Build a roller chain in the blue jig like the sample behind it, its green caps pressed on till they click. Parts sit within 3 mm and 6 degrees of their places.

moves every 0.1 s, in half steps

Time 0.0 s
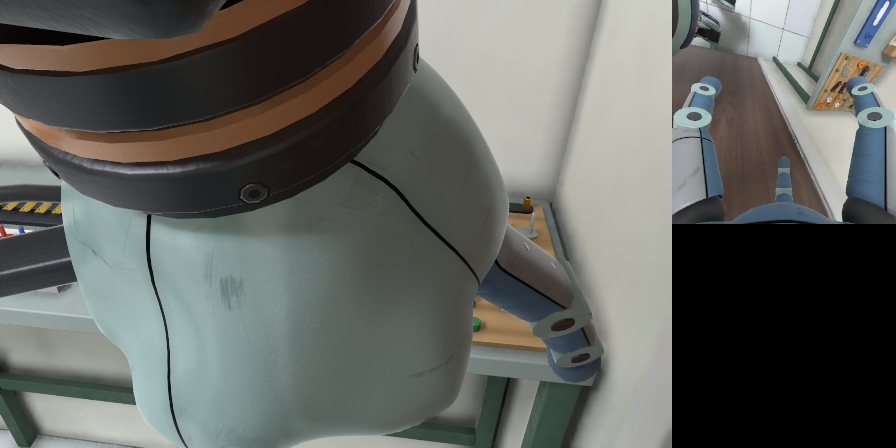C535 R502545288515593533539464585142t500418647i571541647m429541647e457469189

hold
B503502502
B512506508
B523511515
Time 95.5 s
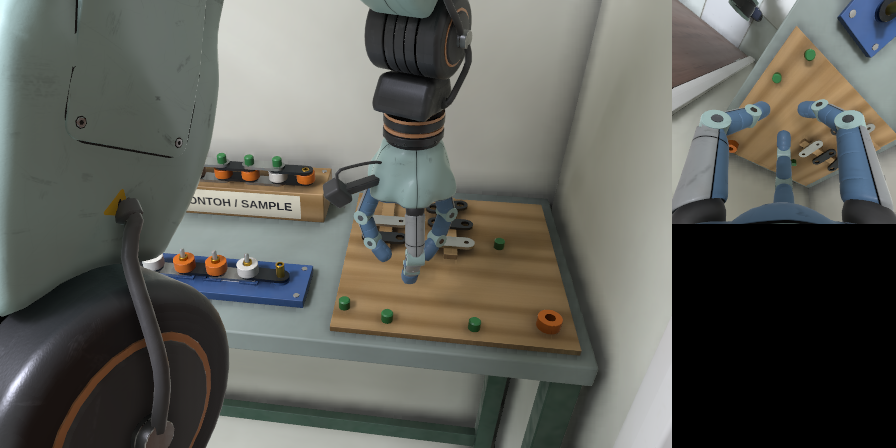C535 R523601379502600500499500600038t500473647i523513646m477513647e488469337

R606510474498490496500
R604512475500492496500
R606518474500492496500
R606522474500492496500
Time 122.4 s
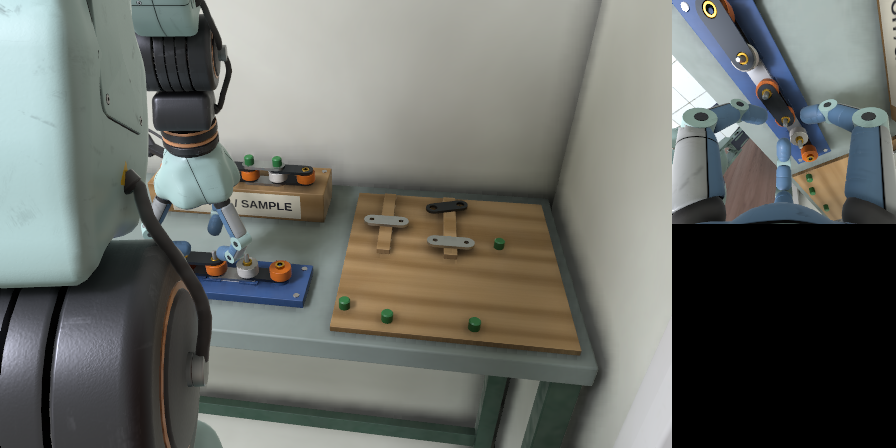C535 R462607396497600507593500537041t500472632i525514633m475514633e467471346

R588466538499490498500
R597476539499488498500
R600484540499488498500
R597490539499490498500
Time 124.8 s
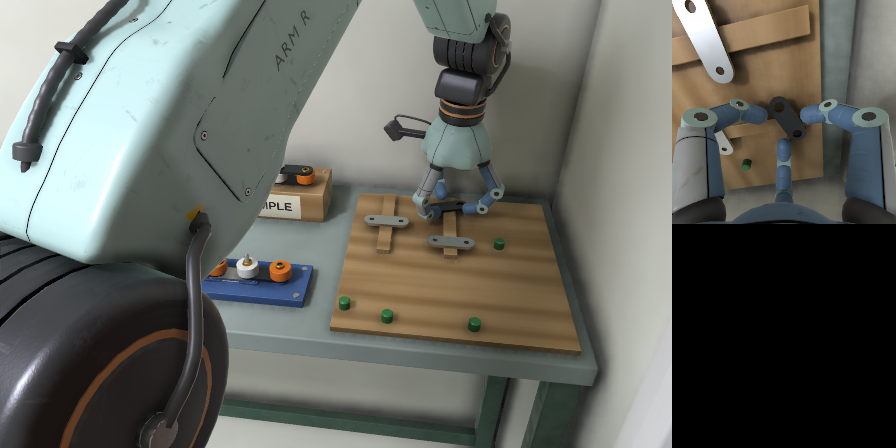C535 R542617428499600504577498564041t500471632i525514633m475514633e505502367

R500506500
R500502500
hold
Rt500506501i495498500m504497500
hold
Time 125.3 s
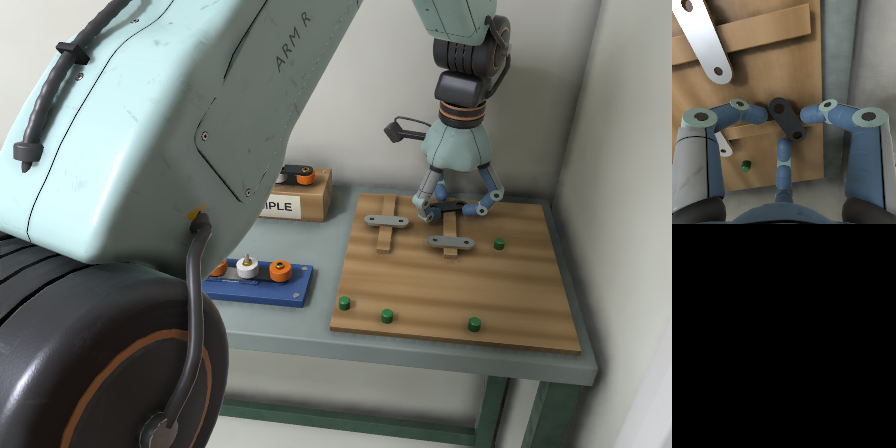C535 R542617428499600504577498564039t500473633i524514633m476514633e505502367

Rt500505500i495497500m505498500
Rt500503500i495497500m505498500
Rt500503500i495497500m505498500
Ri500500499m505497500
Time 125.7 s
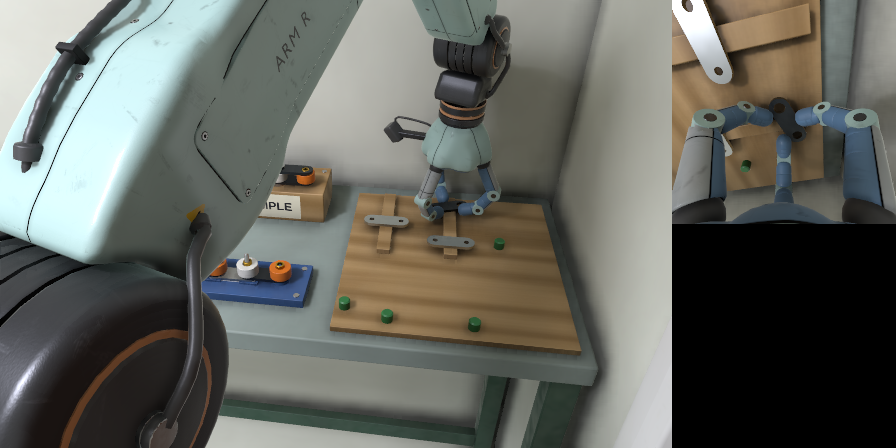C535 R542617428499600504577498564028t500478633i519511634m481511633e505502367

Rt500504500m505498500
Rt500504500m502499500
Rt500501500m500500499
Rt500501498i496498498m503498497
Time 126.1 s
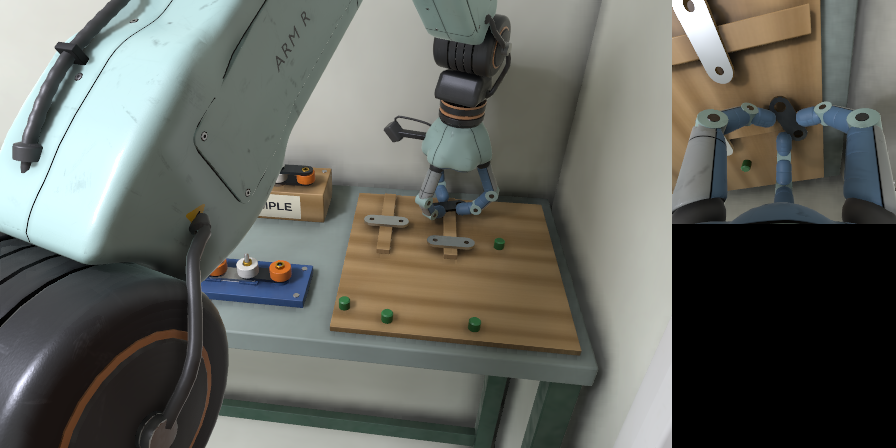C535 R542617428499600504577498564025t500481633i520512633m483510633e505502367

Rt500502497i493496497m506496496
Rt500501498i495497498m505498497
R500500500i496498499m505498498
R497490499
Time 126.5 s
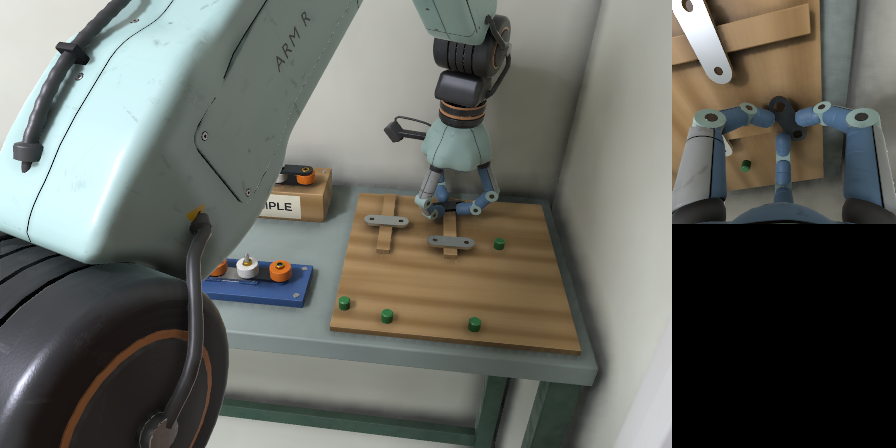C535 R542617428499600504577498564025t500480632i520511632m483509633e505502367

R493478495
R473464483500504500500
R450456470500508500500
R429456460500512500500
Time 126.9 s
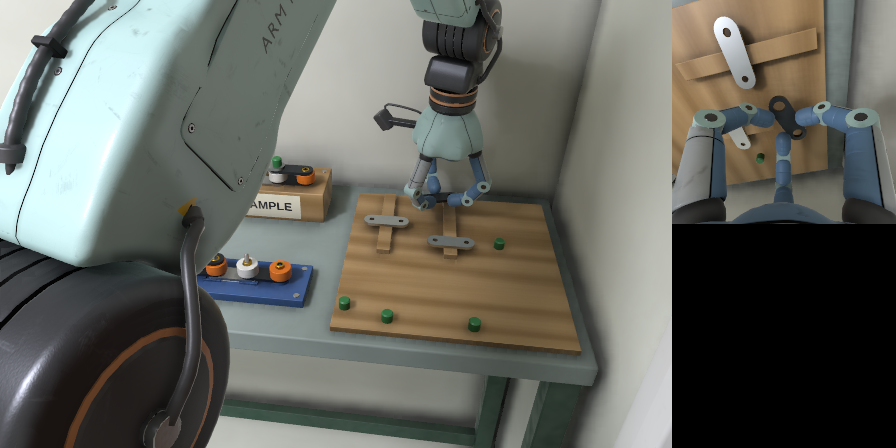C535 R536610424500600505579497562025t500480632i520511633m483509633e501494363

R419466454500512500500
R415476450500512500500
R412482449498514501500t500503499i495498497m505498497
R410486450498514501500t500502499i495498498
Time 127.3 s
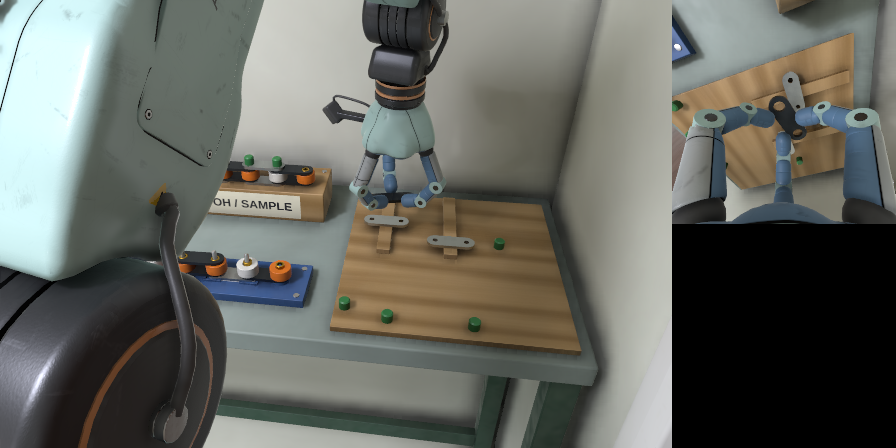C535 R518604414501600505584497553025t500480632i520511633m483509633e491481355

R409490448500514500500i495498497
R411494447501514502500t500503499i494498497m506498497
R411498447499514503500t500502499i495498497m505498497
R412502449498514501500
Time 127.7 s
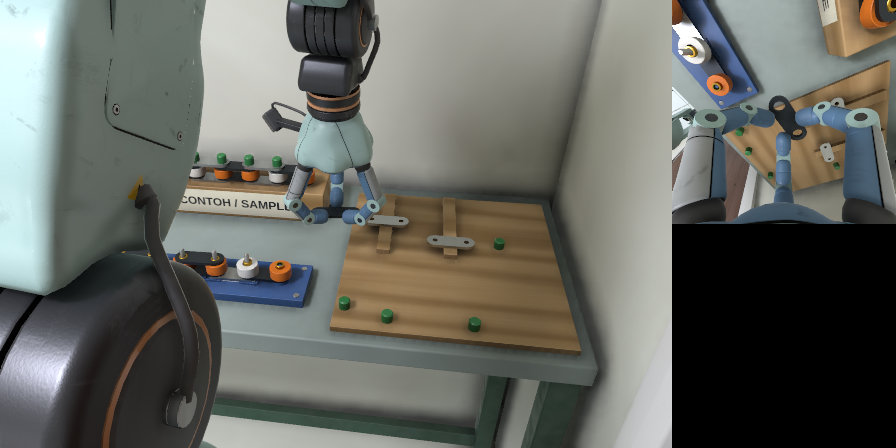C535 R498603402501600506590497544025t500480633i520511633m483509633e481473347

R412506449500514500500
R419510452501514502500t500503498i494498497m506498497
R430514458501512502500
R454516472
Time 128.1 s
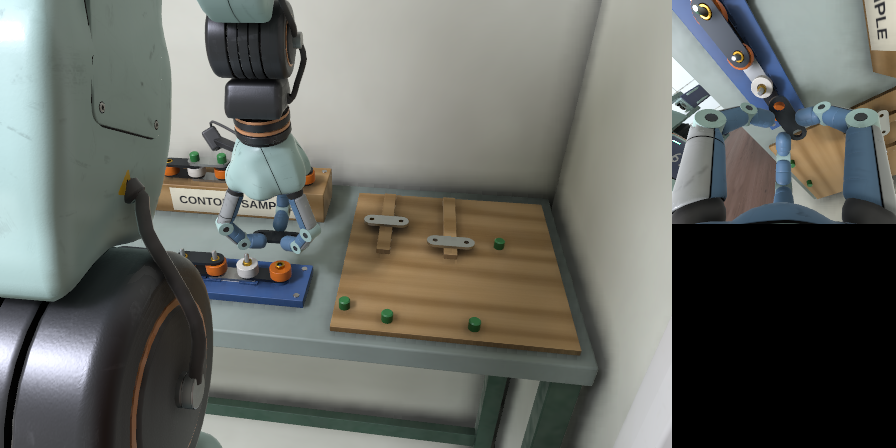C535 R480605392502600507594496535025t500480633i520511633m483509633e474469342

R475516486498504501500t500502499
R491510496i495498497m505498497
hold
hold
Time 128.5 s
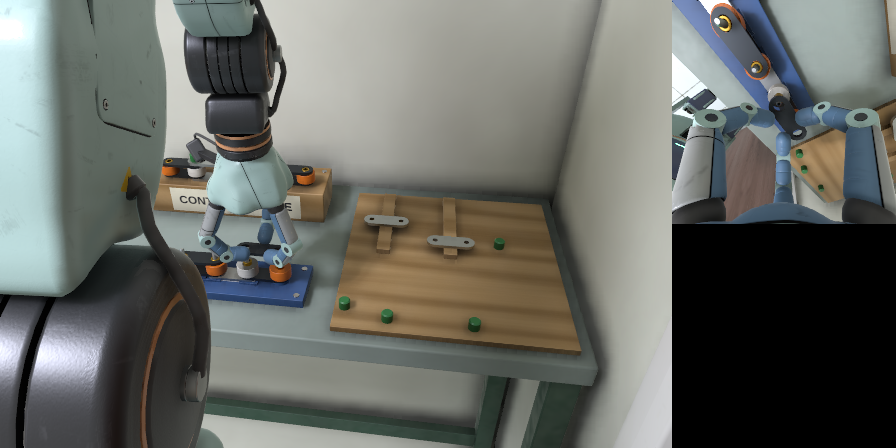C535 R477607390501600506594497533025t500480633i520511633m483509633e472470343

R502508499
R502518499
R500518500
R500514500501500497500
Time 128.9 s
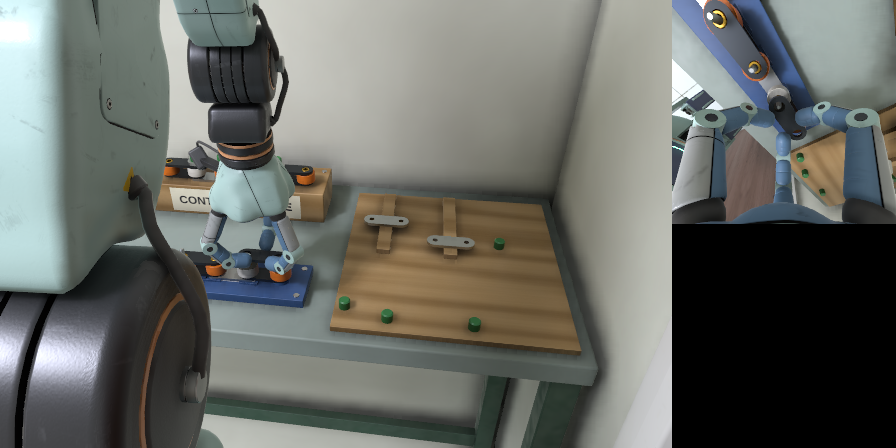C535 R477610390501600506594497533025t500480633i520511633m483509633e473471345

R500512500
R500510500
hold
hold
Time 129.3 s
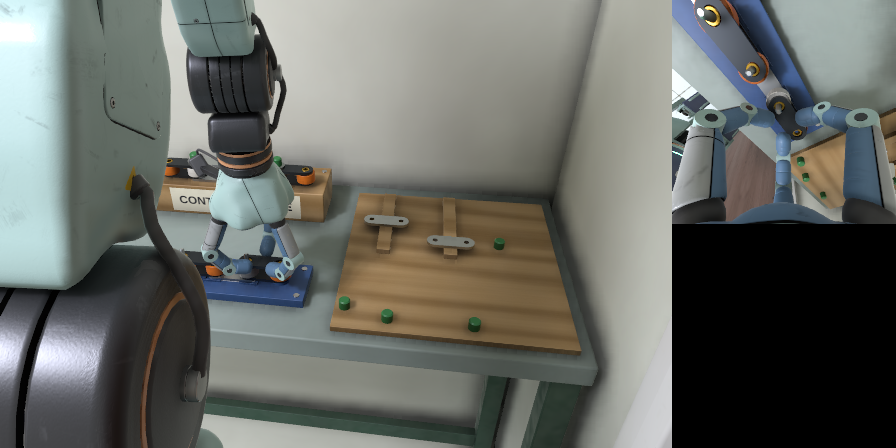C535 R477612390502600506594496533025t500480633i520511633m483509633e473472347

R500500500
hold
Rt500501499i496498498m504499498
Rt500501500i499499500m501500500
Rt500499500i501501500m499501500
Rt500497500i503502500m497502500
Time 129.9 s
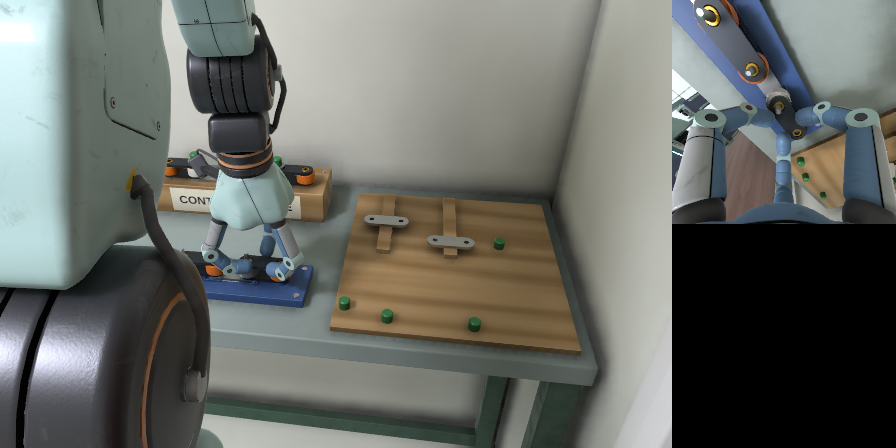C535 R477612390502600506594496533026t500480633i520511633m483509633e473472347

Rt500494500i505503500m495503500
Ri503502500m494503500
Ri501501500
Rm498502500
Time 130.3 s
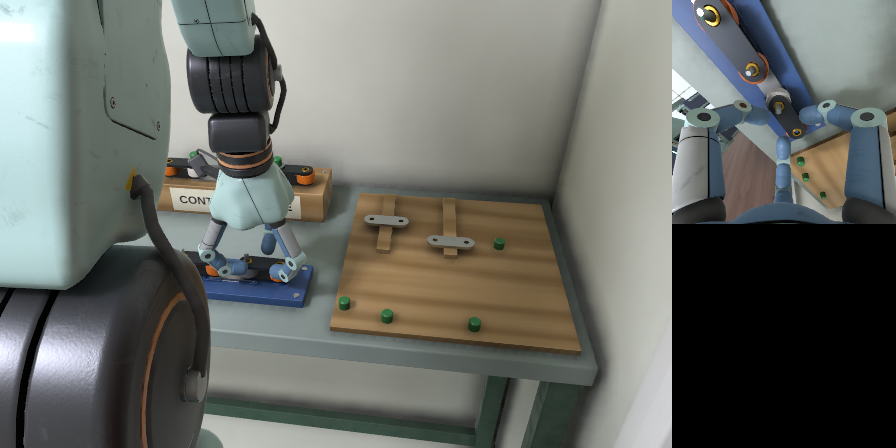C535 R477612390502600506594496533036t500474633i524514633m477512633e473472347

R501498502t500497500i501501500m498502500
R508486507
R521472514
R543468530
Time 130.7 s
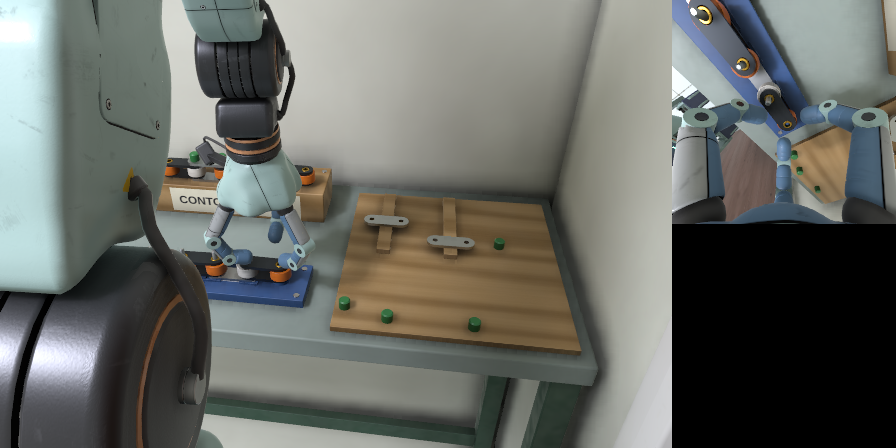C535 R481608393502600506594496533040t500472633i524514633m476514633e473471345

R561474543498498501500
R569482550
R570490551
R573498552500498500500
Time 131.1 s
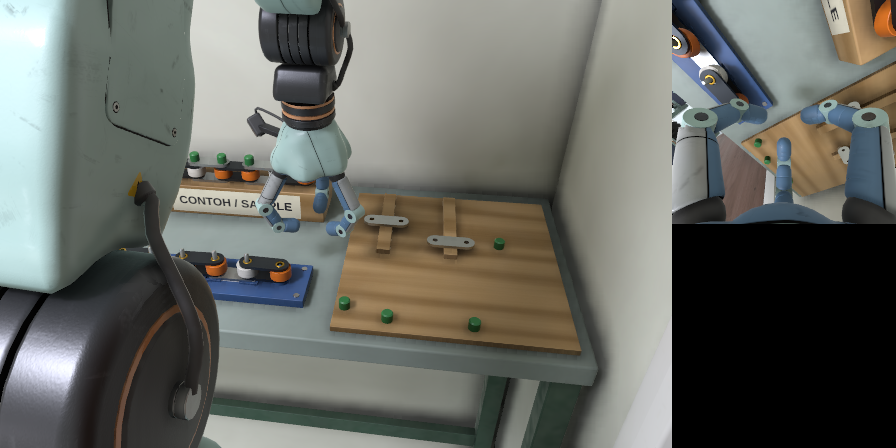C535 R496604403502600505594497534041t500471633i524514633m476514633e479473347

R573504552
R573510552498498501500
R572516550
R565528547
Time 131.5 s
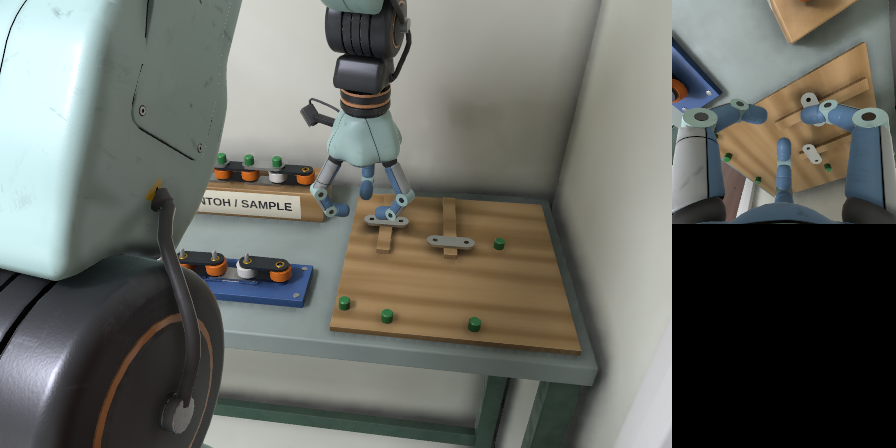C535 R512607415501600504593498535041t500471633i524514633m476514633e487481355

R558538542
R536534526
R515526510
R503514501
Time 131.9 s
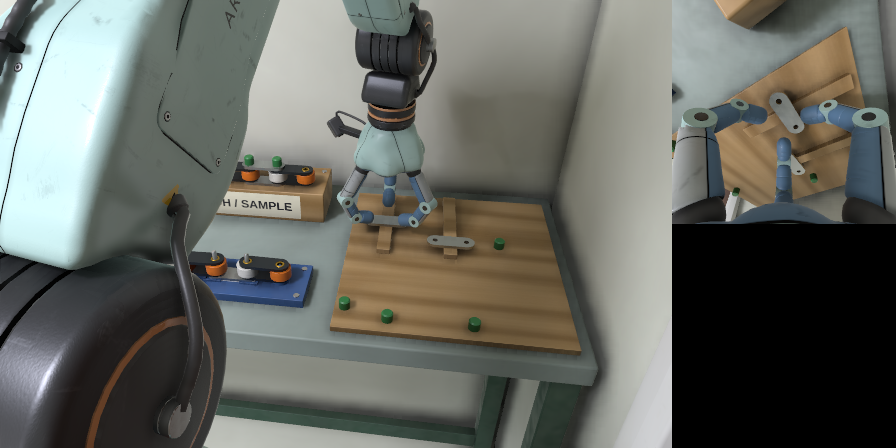C535 R519614419501600504593498535041t500471633i524514633m476514633e493489362

R500504500
hold
hold
R500508500
R500516500
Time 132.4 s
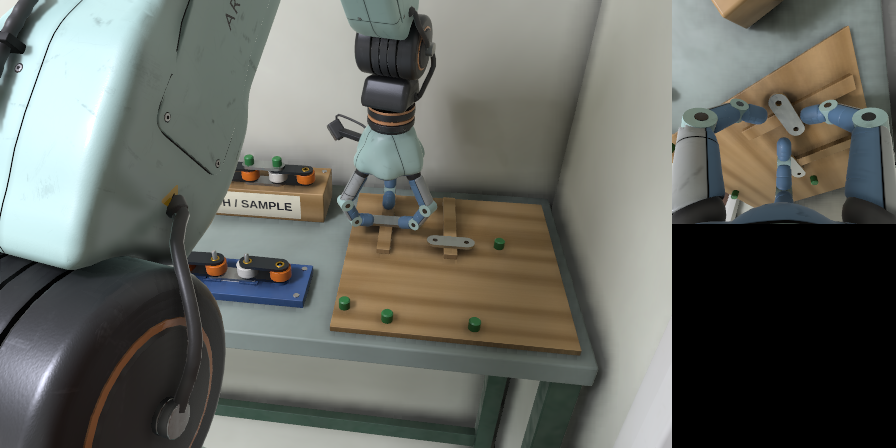C535 R519615419501600504593497535041t500471633i524514633m476514633e493489362

R500516500
R500510500
R500506500
hold
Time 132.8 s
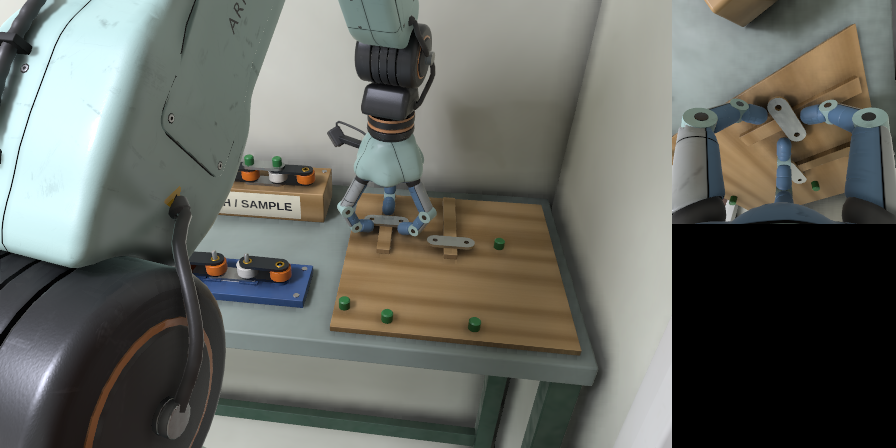C535 R519617419501600504593497535040t500471633i524514633m476514633e493491363

hold
Rt500507500i495497500m505497500
hold
hold
Rt500503500i495497500m505497500
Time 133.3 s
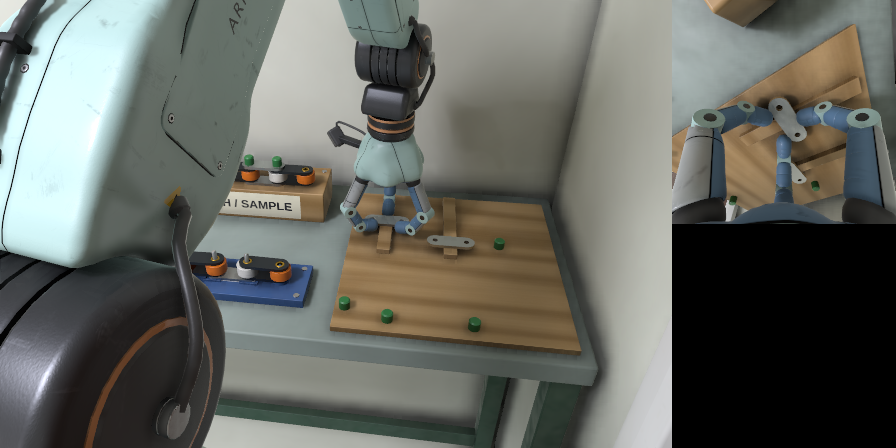C535 R519617419501600504593497535030t500478633i520512633m480511633e493491363

Rt500498500i500499500m505497500
Rm505497499
Rt500500499i498499499m502499499
Rt500503498i494497497m504498497
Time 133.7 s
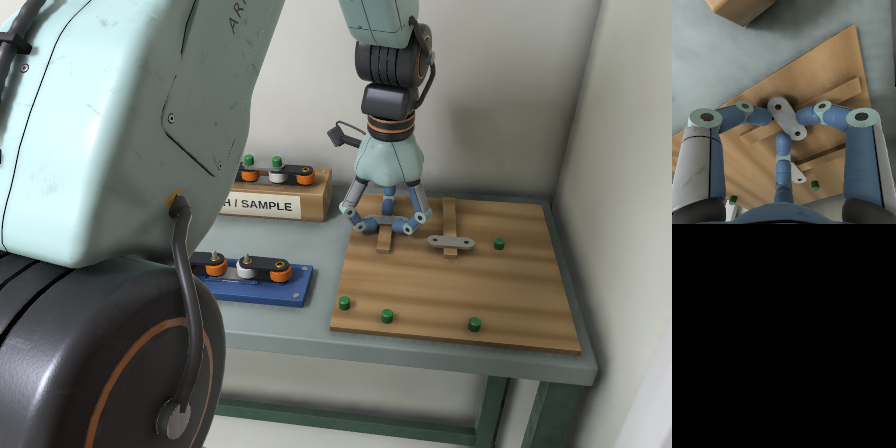C535 R519617419501600504594497535028t500477632i520511633m483509633e493491363

R497496499t500504498i493497497m504498497
R495486498
R481472494t500504499i494497497m505499498
R459458486i494496497
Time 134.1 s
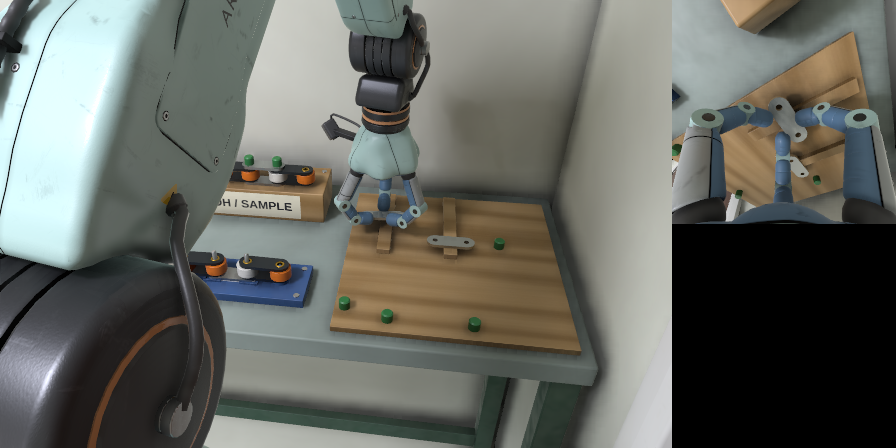C535 R516613418501600504594497535025t500478632i519512633m484508632e492488362

R434452478
R417462471i494495496
R405472469
R401478466501498502500
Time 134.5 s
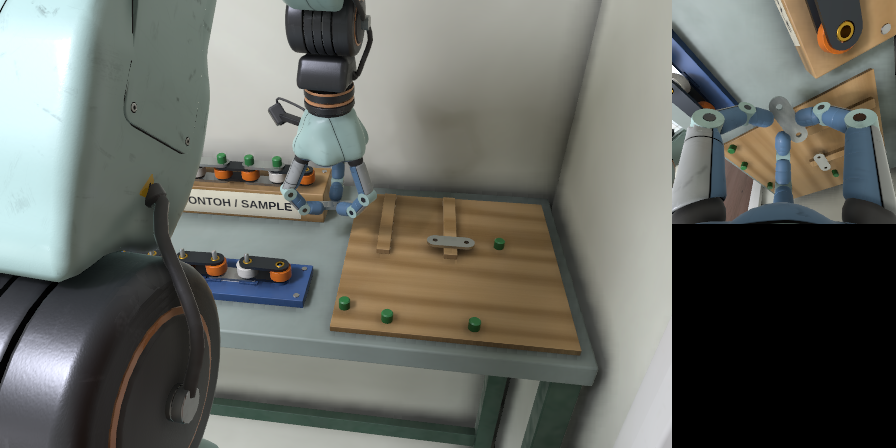C535 R497605412501600505593497536024t500479632i519511633m485507632e482479354

R401484466
R401490466
R404494467
R401496466
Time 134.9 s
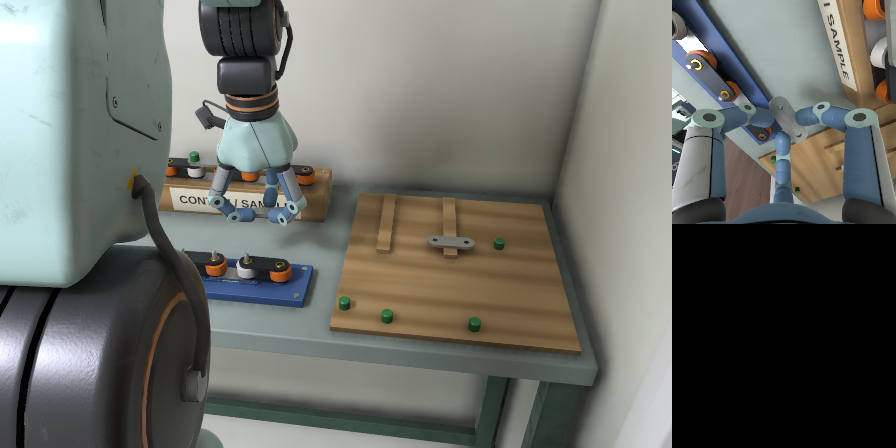C535 R475603405501600505593497536024t500479632i519511633m485507632e473473348

R401498466500500500500i493495495m503501499
R401502466
R404508467501500502500
R414514470
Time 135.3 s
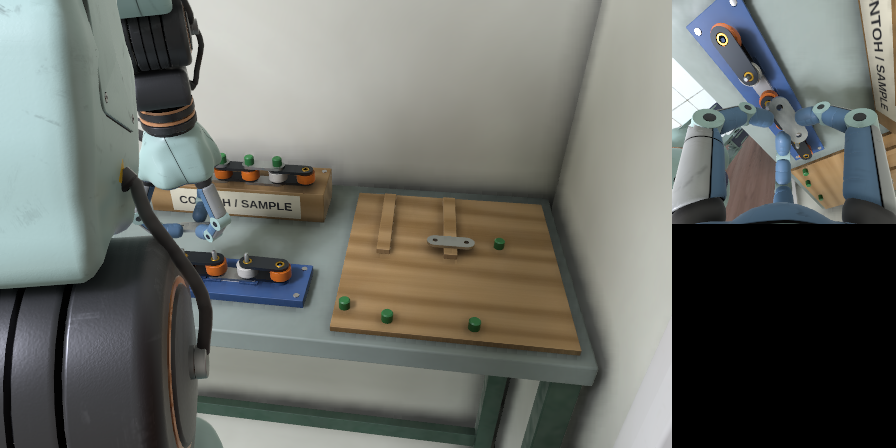C535 R454604398501600506593497536024t500479632i520511633m485508632e464471345

R434518478
R462518488
R483512493
hold
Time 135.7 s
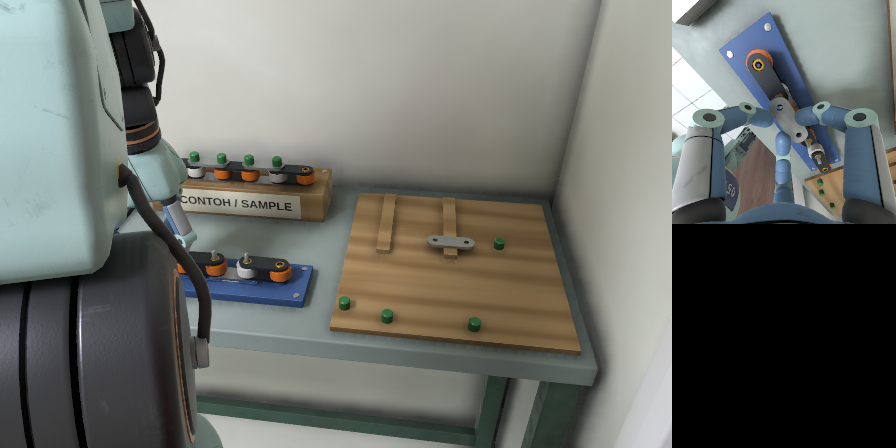C535 R446607395501600506593497536024t500479632i520511633m485508632e459472346

hold
hold
R498504501504502507500
R498508501508506511500
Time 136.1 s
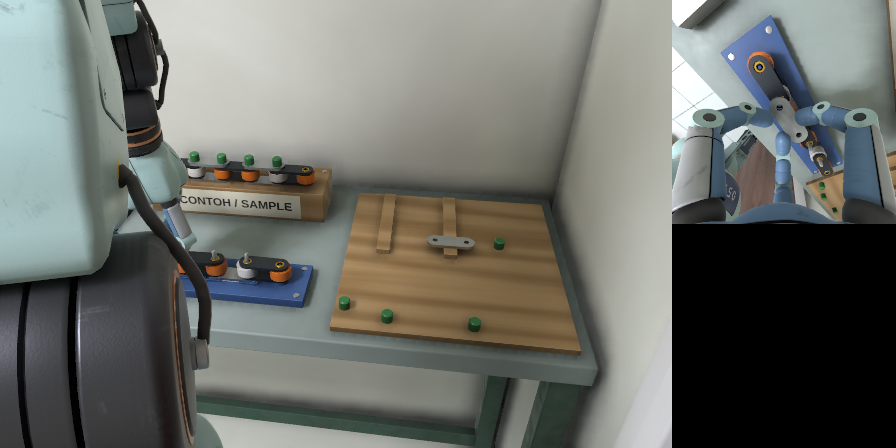C535 R446608395497600508594500535024t500479632i520511633m485508632e460472346

R501508502
R501506502
R500512500
R499518498
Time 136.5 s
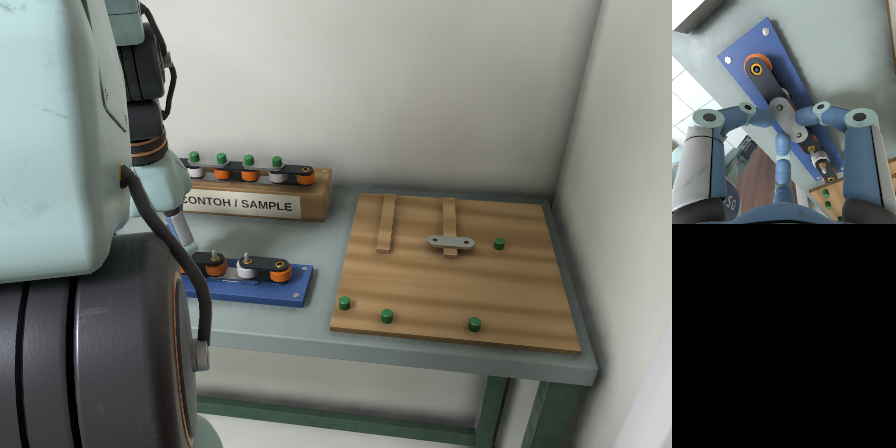C535 R446610395496599510594501534024t500479632i520511633m485508632e460472347

R500512500
R500504500
hold
hold
Ri494496496m502501500
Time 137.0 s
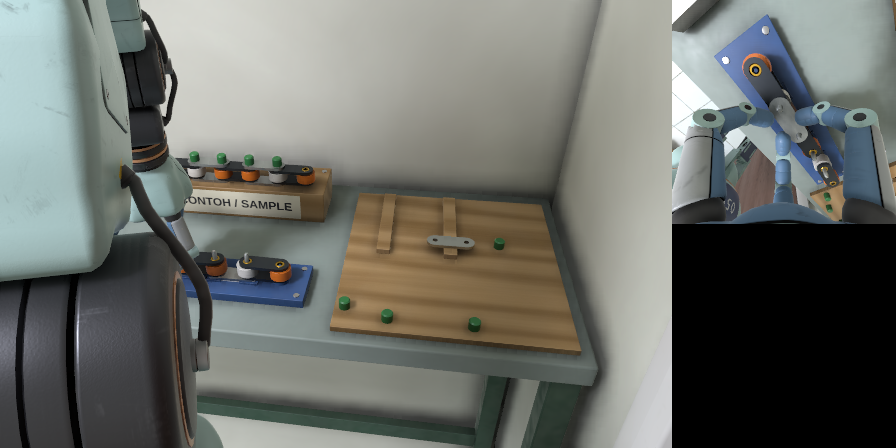C535 R446611395496599510594501534024t500479632i520511633m485508632e460473348

Rt500501500i498499499m501500500
Rt500499500i501501500m499501500
Rt500496500i503502500m497502500
Rt500494500i505503500m495503500
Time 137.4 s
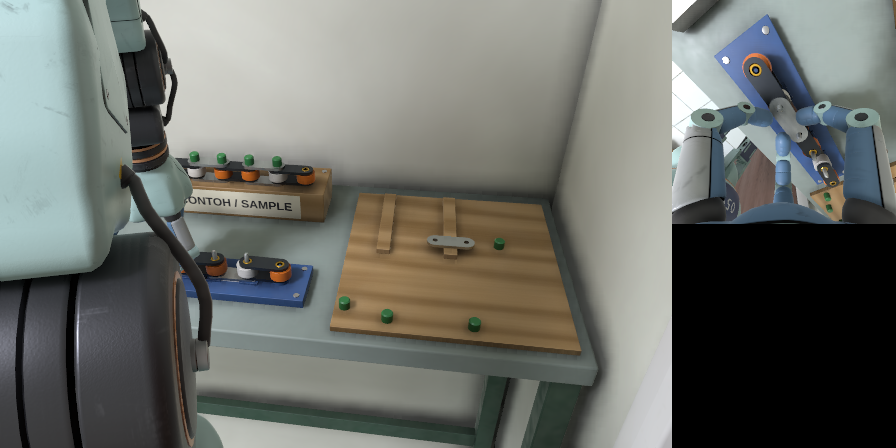C535 R446611395496599510594501534028t500477632i521512633m483509632e460473348

Ri503502500m492505500
Rt500498500i501501499m495504500
hold
R503498501t500498500i501501499m498502500
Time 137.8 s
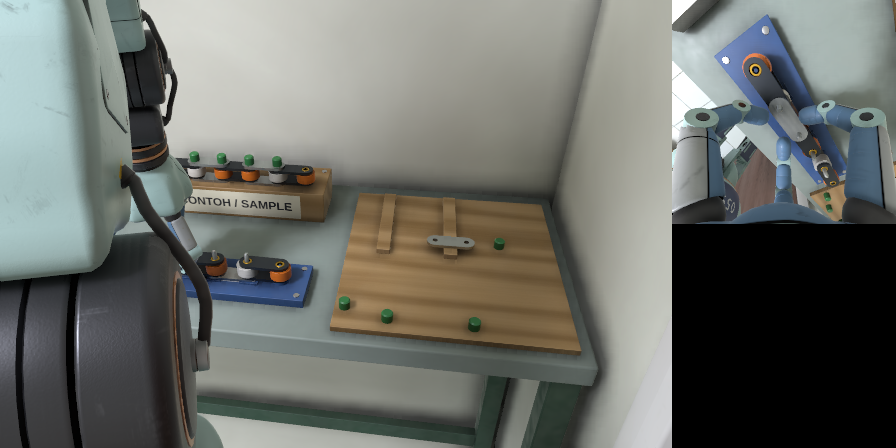C535 R446611395496599510594501534037t500473632i523513633m477513632e460473348

R510484502
R524470503
R555464505
R584464510497500499500
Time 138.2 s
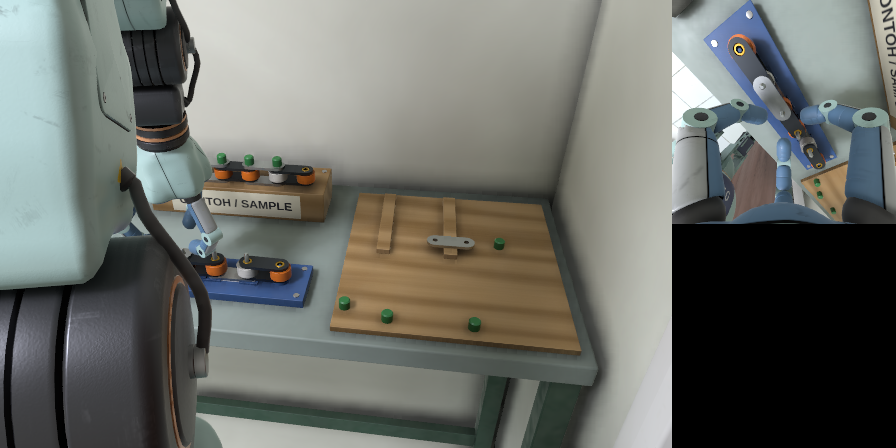C535 R454605396496599510594501534040t500472632i524514632m476514632e464470344

R600472513
R609480515498498496500
R609488513
R611490514498500496500
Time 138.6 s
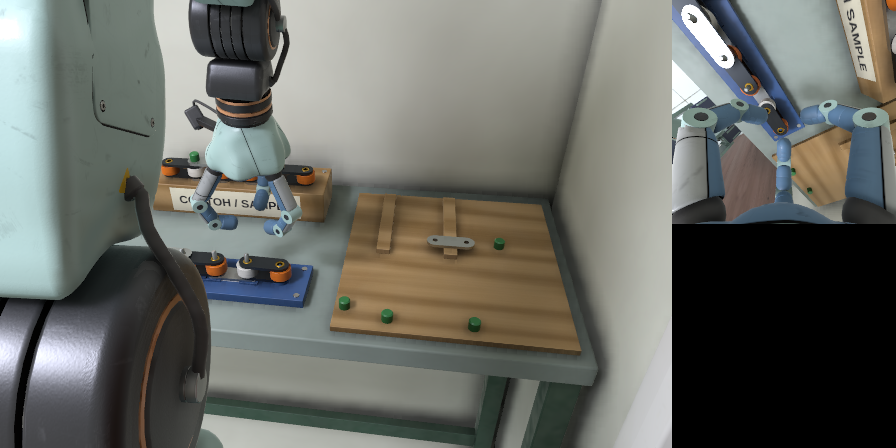C535 R478601399497600508594500535040t500472632i524514632m476514632e472469342

R609496515
R609500515498500496500
R609504513
R609506513498498496500
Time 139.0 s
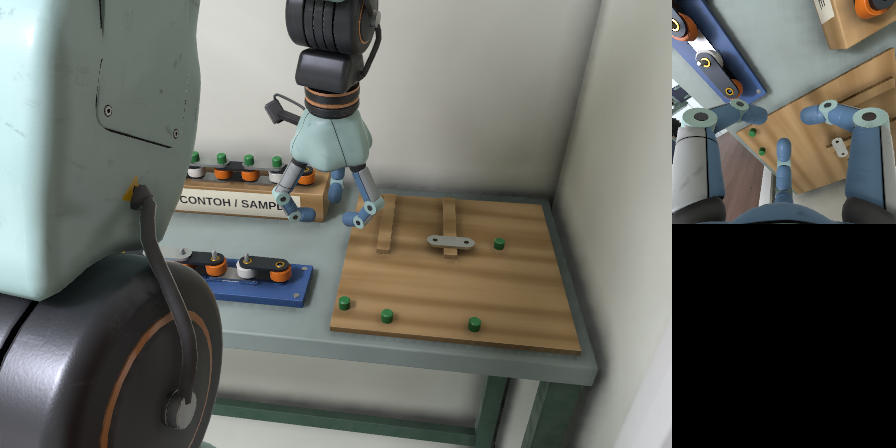C535 R502601402498600507594500535040t500472632i524514632m476514632e482472344

R611510514
R607516514498500496500
R606522512498500496500
R601528512498500496500
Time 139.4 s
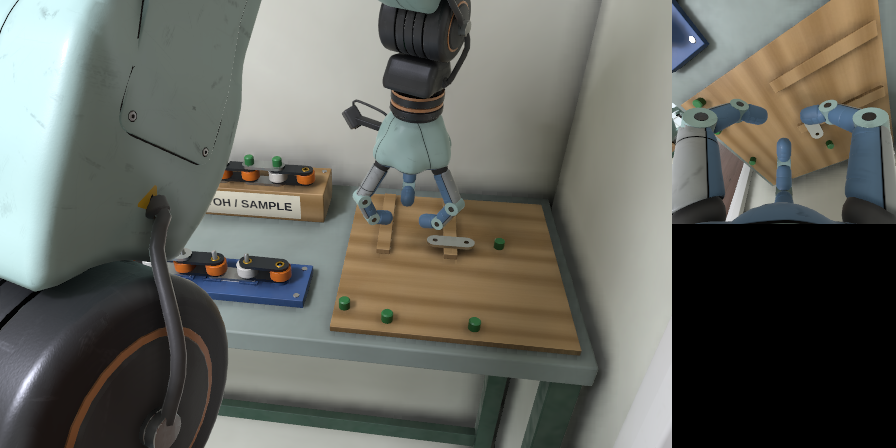C535 R526605404499600505593499535040t500472632i524514632m476514632e493478350

R590538512498500496500
R573544509
R541540505
R515528503
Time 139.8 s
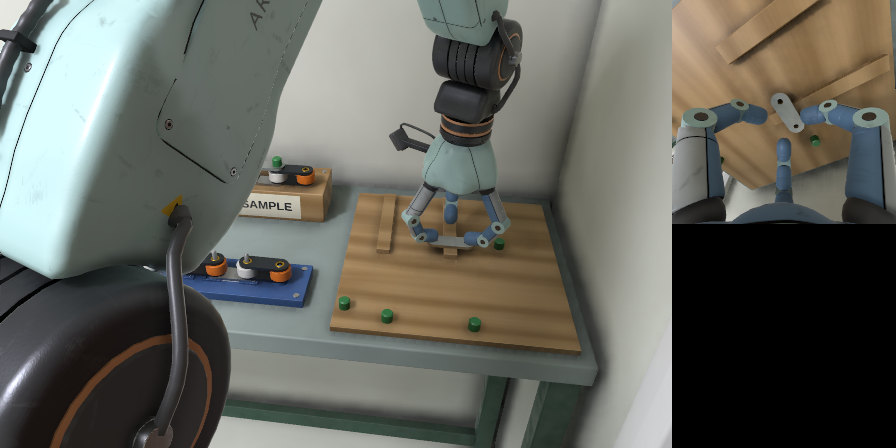C535 R539613406500600504593498536040t500472632i524514632m476514632e502487355

R503512501
hold
hold
R500500500
R500502500
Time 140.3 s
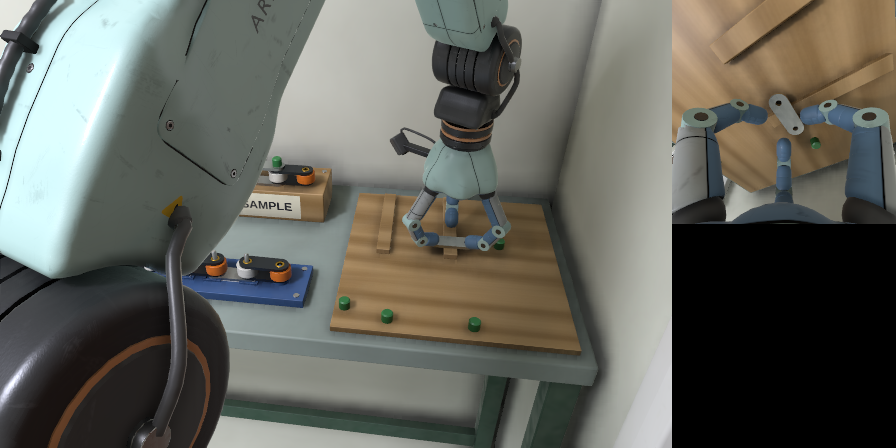C535 R539614406501600504593498536040t500472632i524514632m476514632e503488356

R500510500
R499516498
R500514500
R500510500
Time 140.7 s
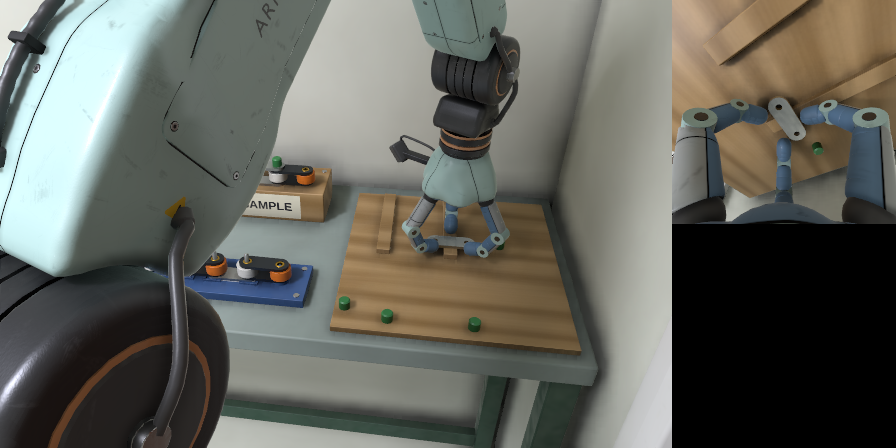C535 R539617406501600504593498536040t500472632i524514632m476514632e504489357

hold
hold
Rt500506500i496498500m504498500
hold
Ri496498500
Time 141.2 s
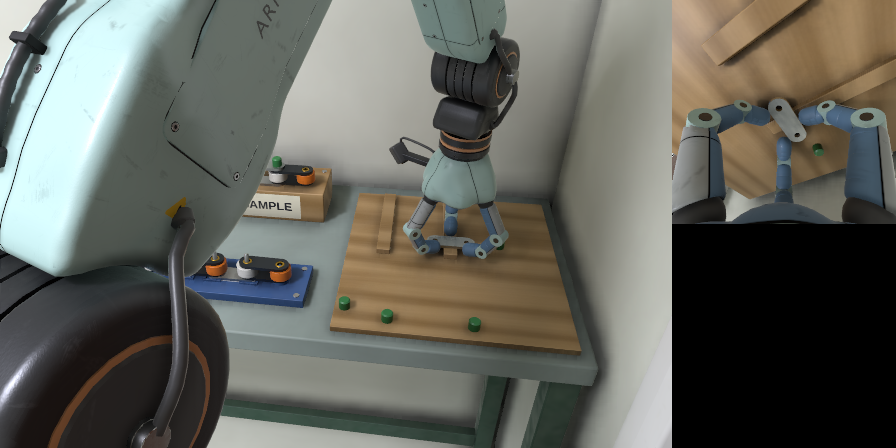C535 R539617406501600504593498536034t500476632i522513632m478513632e504490357

Rt500503500i496498500m504498500
Ri496497500m504498500
Rt500502500i496497500m504498500
R500502500t500499500i499499500m501500500
Rt500501499i497498498m503498498
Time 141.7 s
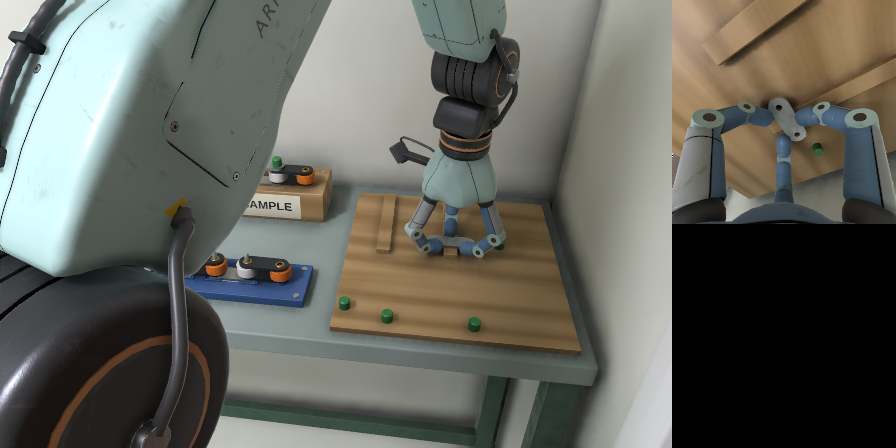C535 R539617406501600504593498536028t500478633i519511633m481511633e504489357

R500500500t500503498i495497497m505497497
R497492499t500502498
R490480498t500503498
R469464493
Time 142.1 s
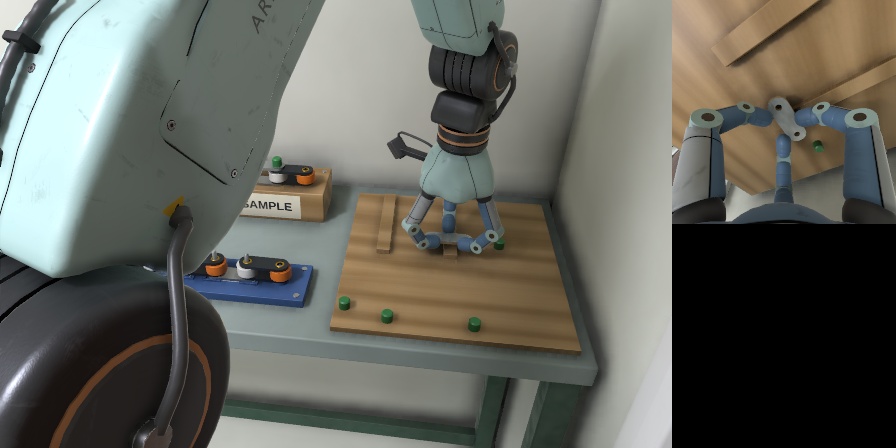C535 R537614405501600504593498536028t500478632i519511633m481511633e503488356

R444452489
R422458485
R412468483
R407476481
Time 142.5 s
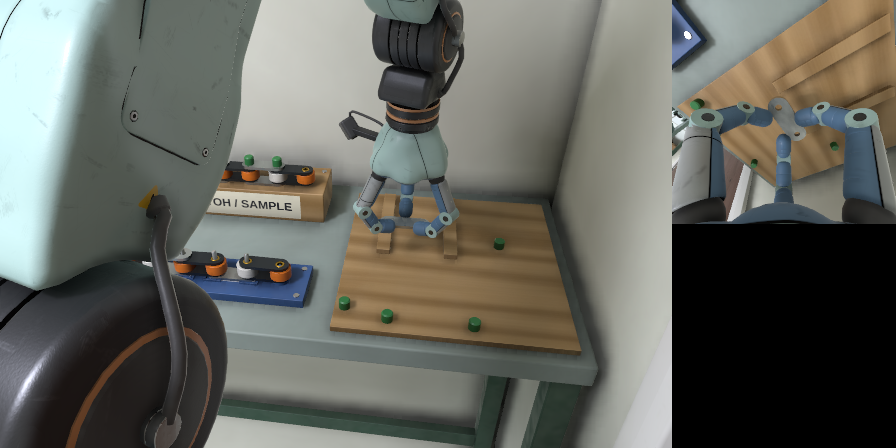C535 R520606402501600505593497536028t500478632i519511633m481511633e493479350

R404482480500500500500
R404488480
R402490481
R400494482501498502500
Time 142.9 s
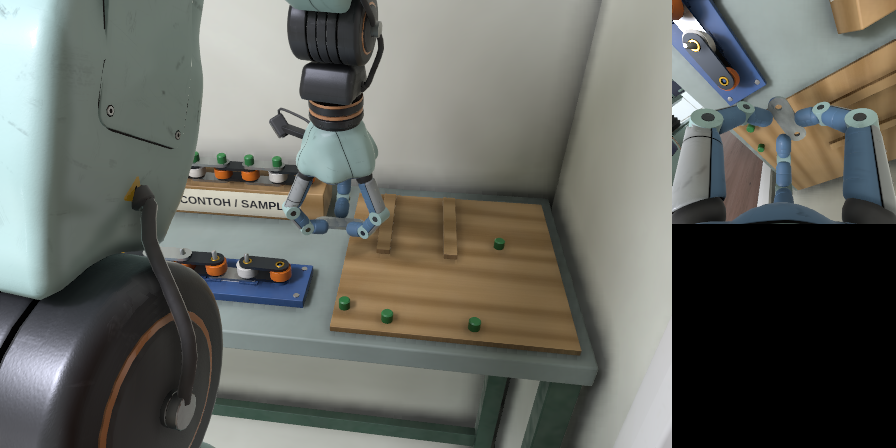C535 R499603398502600505593497536028t500478632i519511633m481511633e482472345

R399498481
R401502480
R404504480
R409510482
